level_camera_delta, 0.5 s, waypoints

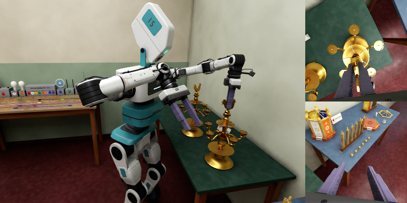R 162 316 609, 48 71 -52, -74 0 -67, 59. L 443 358 932, 0 100 0, -16 0 -99, 13. Base. Camera 741, 1 34 94, 100 -2 0

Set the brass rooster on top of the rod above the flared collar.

R500500500 L500499501500551500487 B500500500
